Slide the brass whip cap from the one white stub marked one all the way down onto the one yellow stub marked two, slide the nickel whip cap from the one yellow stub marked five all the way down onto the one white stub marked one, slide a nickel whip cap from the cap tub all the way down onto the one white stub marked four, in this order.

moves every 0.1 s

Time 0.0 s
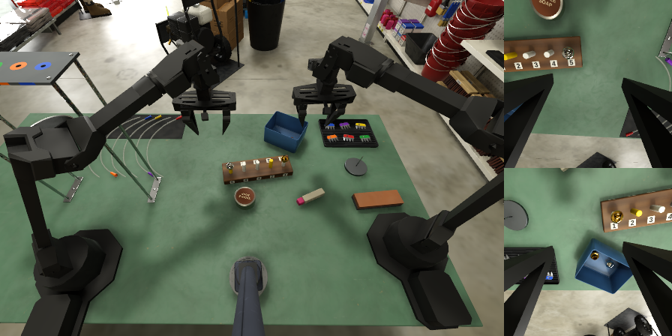C555 R545611364501600499400501494066 L472612355499600499400499494066

R500493500502500502500 L499489499502500498500
R497500500501499501500 L497489495
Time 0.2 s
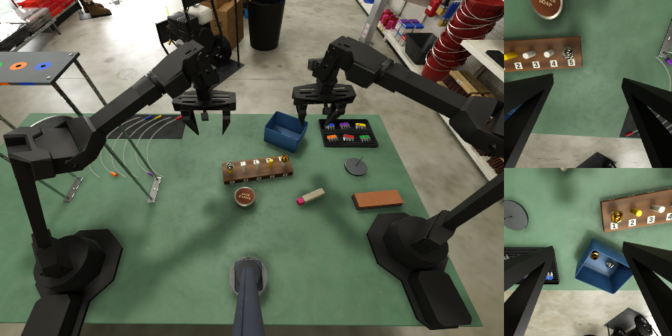C555 R545611364501600499400501494066 L472612355499600499400499494066

R492512500500497500500 L493489489
R483528499499495500500 L485488477
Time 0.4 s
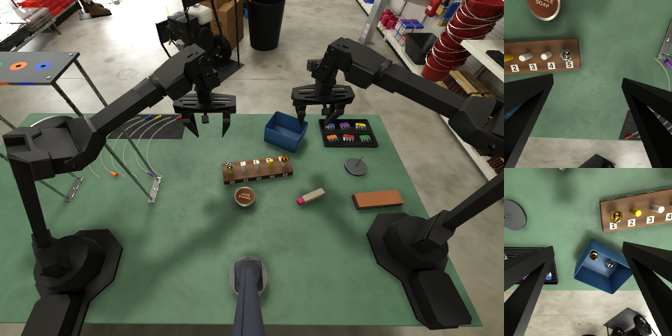C555 R544613364501600499400501493066 L471614354497600497400497494066

R475543500498492499476 L476481465
R469552499498490500500 L468477454
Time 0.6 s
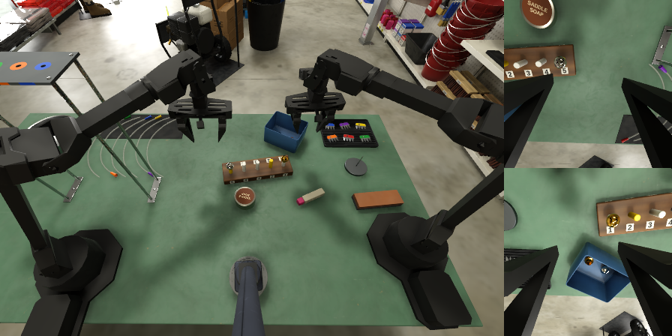C555 R541620364502600498401501489053 L468614349497600497400496494066

R467557499498489500500 L463476446
R468557498499490501500 L461477443
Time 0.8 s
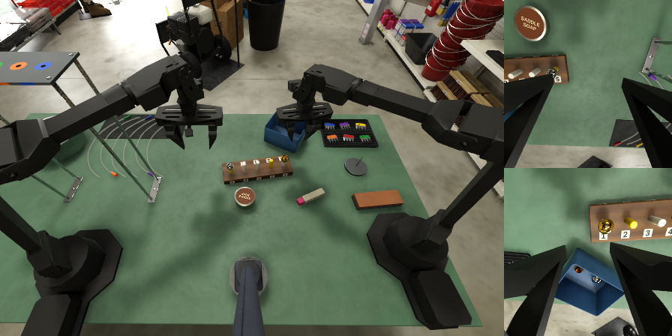C555 R536629364502600497401501483042 L462613341497600498400497494066

R472554498499491501500 L462479444
R479546498499493501500 L466482451
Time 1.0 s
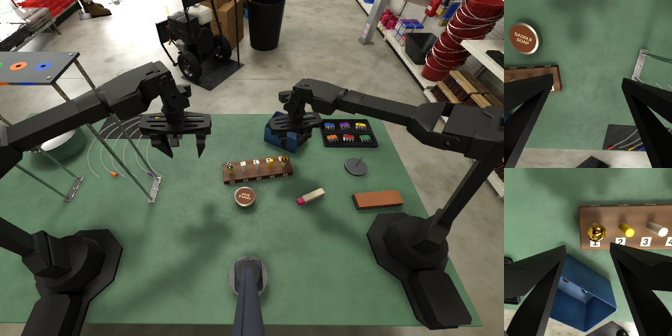C555 R531638364502600496402501479042 L457611333497600498400497494066

R487537499 L473485461
R493525499 L481487473
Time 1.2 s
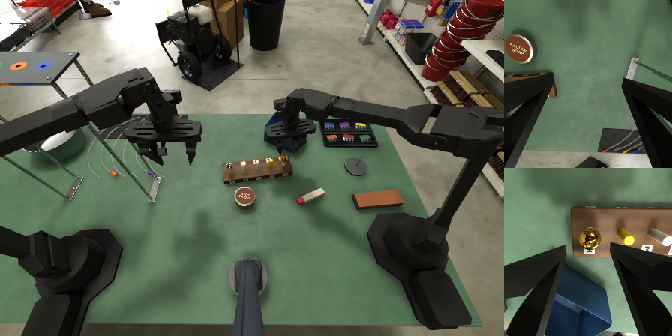C555 R530644363502600496403501476042 L453610327498600498400497494066

L488489484
hold
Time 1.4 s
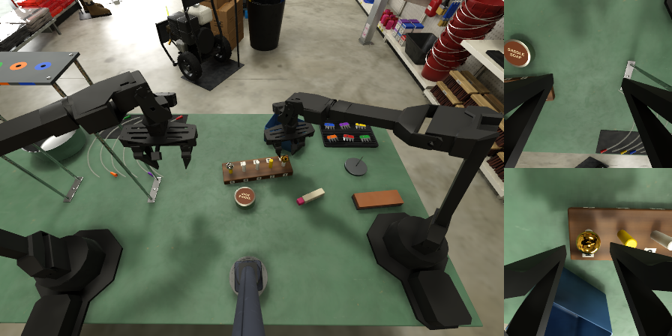C555 R529646363502600496403501476042 L452610325498600498400498494066

hold
R499500500
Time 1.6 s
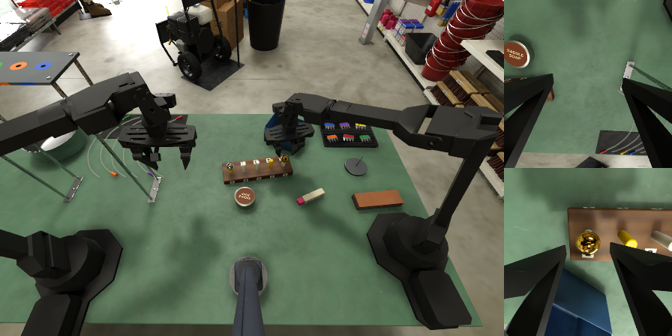C555 R529646363502600496403501476042 L451610325498600498400497494066

R500505501501500501500
R500510502501501501500
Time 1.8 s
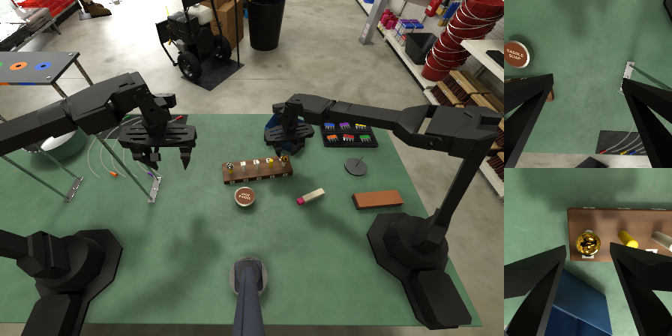C555 R529647363502600496403501476042 L451611325498600498400497494066

R500514503
R501514503
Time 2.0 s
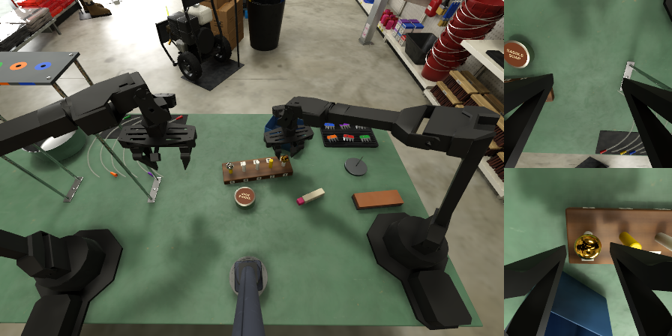C555 R529650364502600496403501477042 L451611325498600498400497494066

R501510502
R501505502501501501500
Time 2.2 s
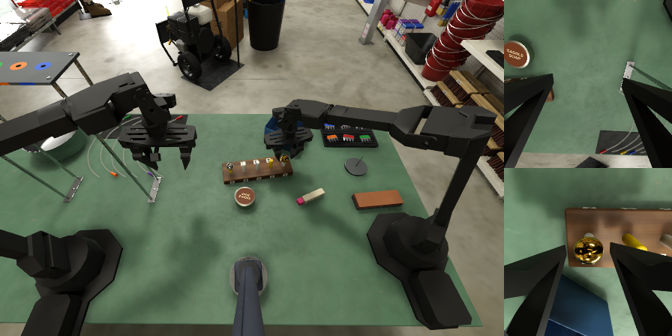C555 R530652364502600496403501477042 L451611325498600498400497494066

hold
hold
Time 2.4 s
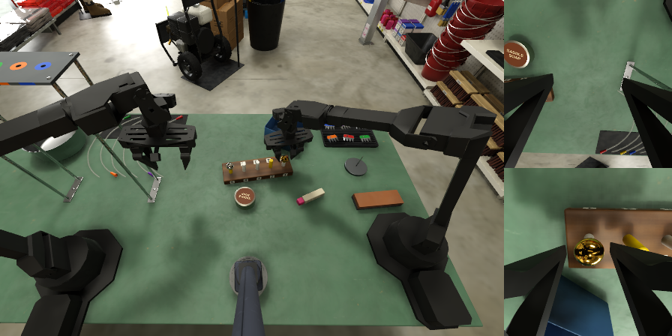C555 R530652364502600496403501477042 L451611325498600498400497494066

R500498502501501501460
R500498501501501501460
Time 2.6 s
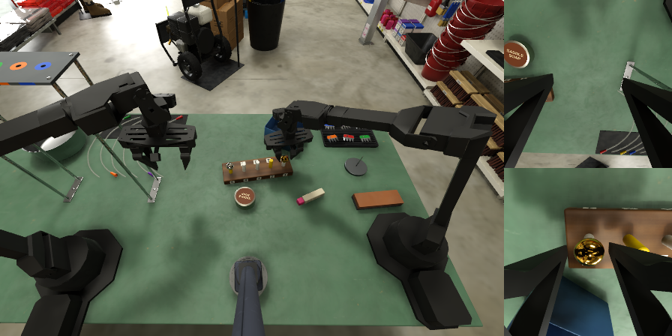C555 R530652364502600496403501477035 L451611325498600498400497494066

R500497501501501501460
hold
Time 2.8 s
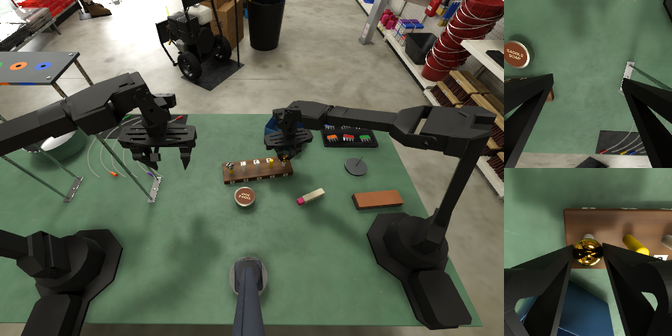C555 R530652364501600496403501477027 L451611325498600498400497494066

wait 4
R498490503500500500500
R497482504
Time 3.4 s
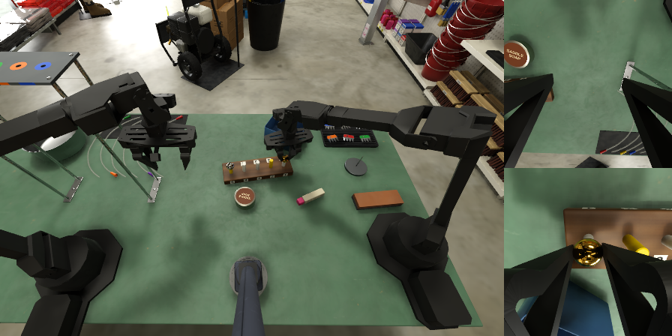C555 R530652364502600496403501477027 L451611325498600498400497494066

R496467505502500502500
R494456504504500505500
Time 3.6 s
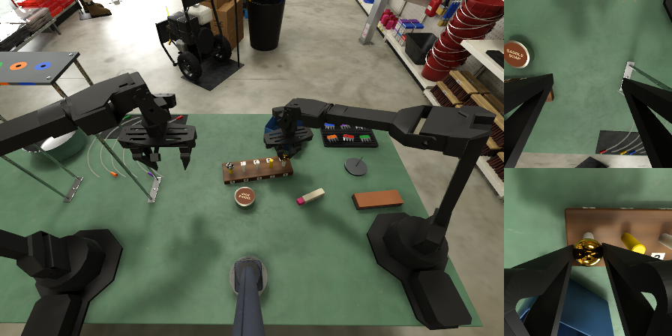C555 R529650364503600495403501477027 L451611325498600498400497494066

R484460501504495505500
R472466499503489504500
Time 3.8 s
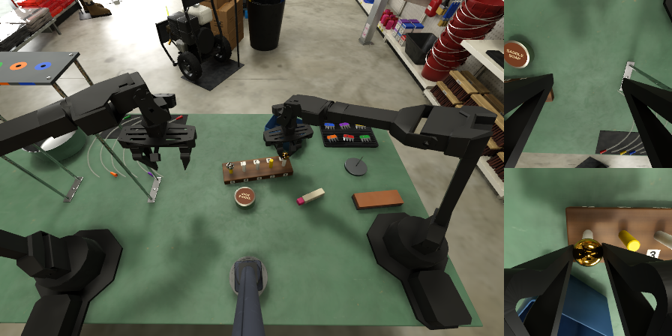C555 R529647364502600495403501477027 L451611325498600498400497494066

R464478496503485503500
R463494495502485502500
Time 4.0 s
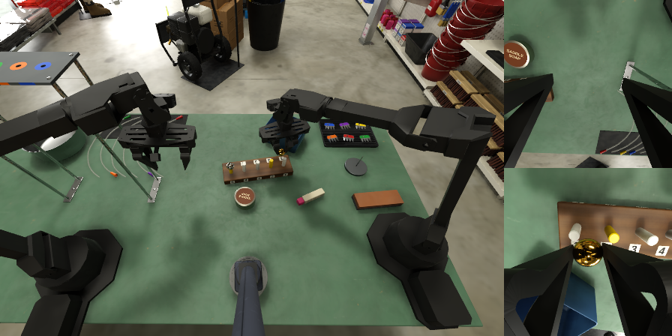C555 R524642364501600497405500469027 L451611325498600498400497494066

R472506496501489500500
R482509499
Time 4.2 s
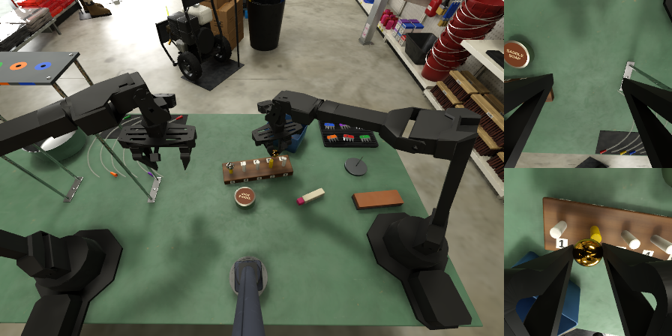C555 R519644363501600497407500463027 L451611325498600498400497494066

R490505501500497500500
hold
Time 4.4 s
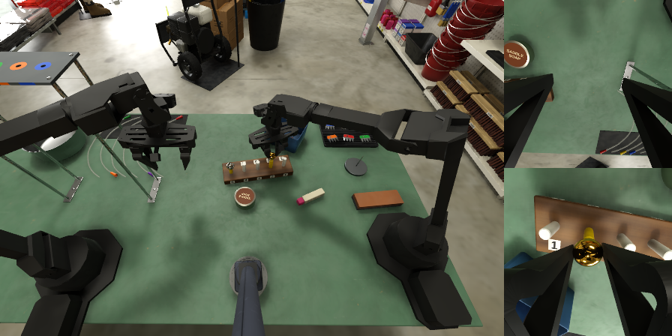C555 R518646362502600497408501461027 L451611325498600498400497494066

hold
R496494501
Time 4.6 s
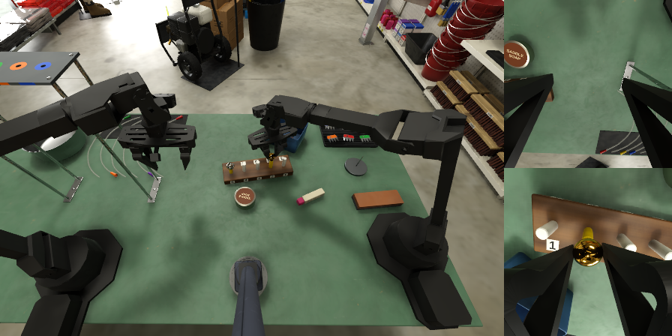C555 R517647363503600496408501461027 L451611325498600498400497494066

R497494500
R498498499501500501500
R499501497
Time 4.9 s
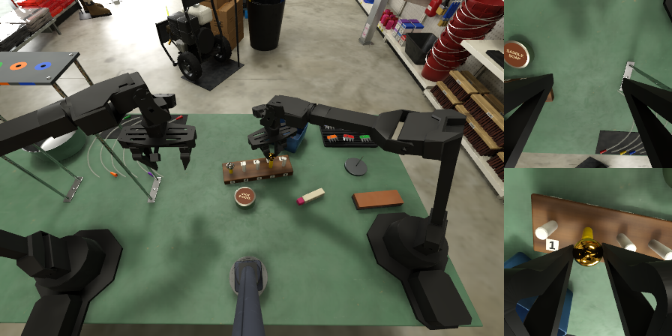C555 R517647362503600496408501460027 L451611325498600498400497494066

R499503497
R499504498
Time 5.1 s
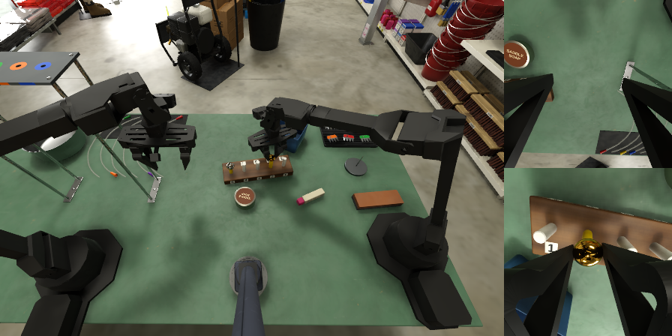C555 R517648362503600496408501460027 L451611325498600498400497494066

R499503500
R499503500
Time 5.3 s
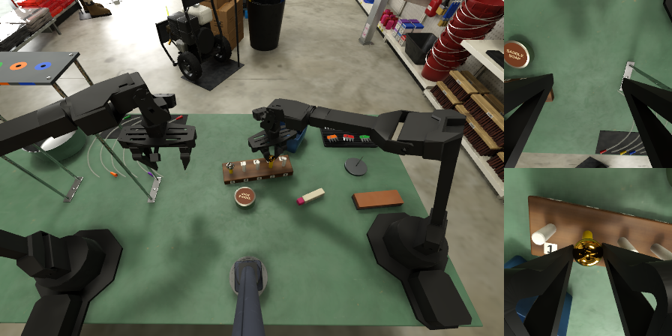C555 R517649362503600497408501460027 L451611325498600498400497494066

hold
R498501499
